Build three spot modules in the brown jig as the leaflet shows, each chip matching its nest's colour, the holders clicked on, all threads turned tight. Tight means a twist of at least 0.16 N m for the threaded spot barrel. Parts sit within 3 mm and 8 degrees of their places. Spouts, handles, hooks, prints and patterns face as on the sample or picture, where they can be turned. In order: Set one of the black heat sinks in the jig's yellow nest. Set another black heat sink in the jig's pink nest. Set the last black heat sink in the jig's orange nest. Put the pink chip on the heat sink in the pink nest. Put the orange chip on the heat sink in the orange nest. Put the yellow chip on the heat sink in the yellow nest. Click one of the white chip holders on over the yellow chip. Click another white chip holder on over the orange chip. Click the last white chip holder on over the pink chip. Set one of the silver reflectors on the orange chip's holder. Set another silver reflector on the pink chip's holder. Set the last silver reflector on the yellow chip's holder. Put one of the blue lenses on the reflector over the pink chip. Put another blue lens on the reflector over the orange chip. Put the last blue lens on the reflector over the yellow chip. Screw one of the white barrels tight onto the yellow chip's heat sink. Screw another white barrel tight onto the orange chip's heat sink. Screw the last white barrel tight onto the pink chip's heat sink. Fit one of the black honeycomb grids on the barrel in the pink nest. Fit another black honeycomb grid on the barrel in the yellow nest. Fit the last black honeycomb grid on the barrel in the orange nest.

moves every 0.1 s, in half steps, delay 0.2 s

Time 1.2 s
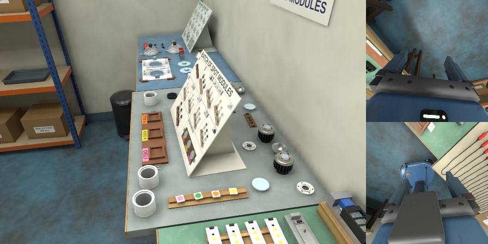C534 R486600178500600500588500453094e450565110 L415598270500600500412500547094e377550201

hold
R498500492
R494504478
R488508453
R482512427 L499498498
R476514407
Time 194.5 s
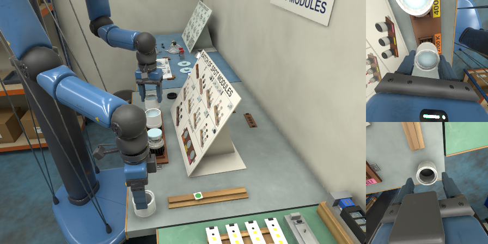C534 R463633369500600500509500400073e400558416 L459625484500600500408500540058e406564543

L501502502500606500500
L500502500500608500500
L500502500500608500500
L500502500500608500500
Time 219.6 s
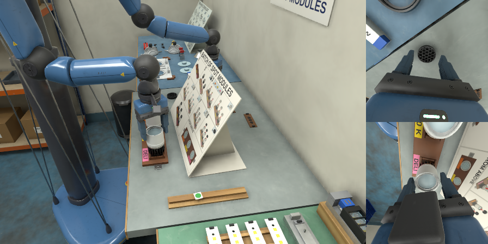C534 R467625426500600500576500565066e388563435 L526642552500600500582500443064e451555542

R500500500500438500500
hold
hold
R499498498500500500485
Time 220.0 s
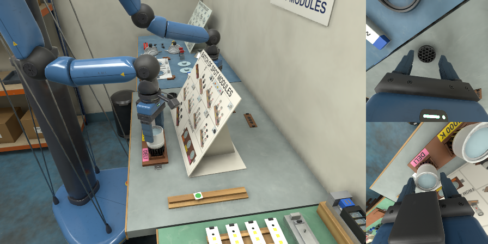C534 R467625426500600500538500593066e388563435 L526642552500600500582500443064e451555542

hold
R498500501
hold
hold
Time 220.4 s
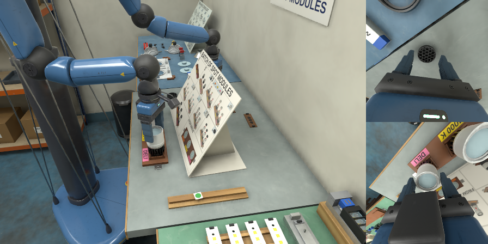C534 R467625426500600500538500593058e388563435 L526642552500600500582500443064e451555542

hold
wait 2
R500500500502546499500
R500500500502592499500
R500500500500606500500
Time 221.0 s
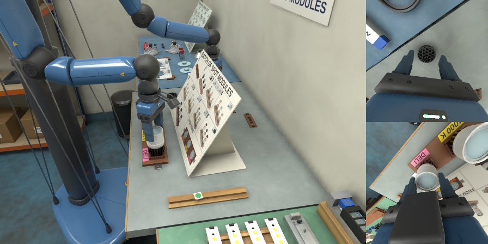C534 R467625426500600500542500591058e387563435 L526642552500600500582500443064e451555542

R500500500500606500500
R500500500500606500500
R500500500500606500500
R500500500500606500500
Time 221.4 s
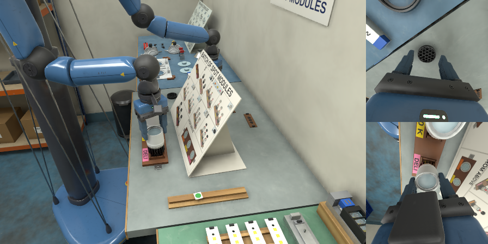C534 R467625426500600500595500533058e388563435 L526642552500600500582500443064e451555542

R500500500499606498500
R500500500499608498500
R502500499499608498500
R502500499500606500500
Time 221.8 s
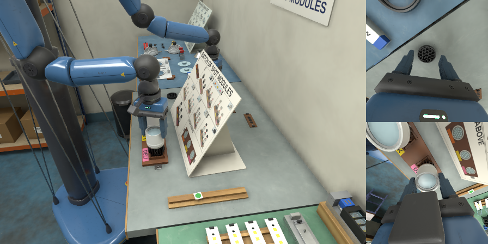C534 R467625426500600500589500454058e388563435 L526642552500600500582500443064e451555542

R502500499500606500500
R502500499499606498500
R502500499497606499500
R500500500498608501500
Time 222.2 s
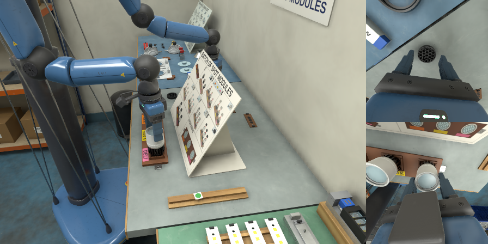C534 R467625426499600501527501404058e388563435 L526642552500600500582500443064e451555542

R499500498500608500500
R499500498499606498500
R499500498498606501500
R500500500498606501500
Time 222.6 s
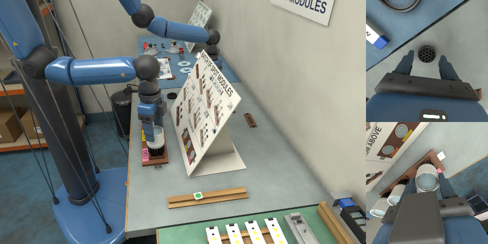C534 R467625426500600501448501415058e387563435 L526642552500600500582500443064e451555542

R500500500498606501500
R499500498500606500500
R499500498500608500500
R500500500500608500500
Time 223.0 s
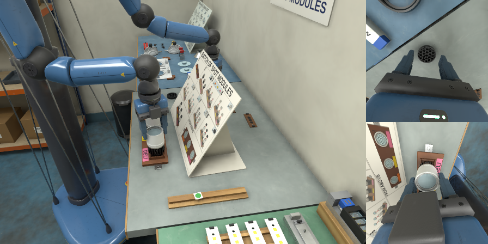C534 R467625426500600500402500479058e388563435 L526642552500600500582500443064e451555542

R500500500500606500500
R500500500500606500500
R500500500500608500500
R500500500500608500500
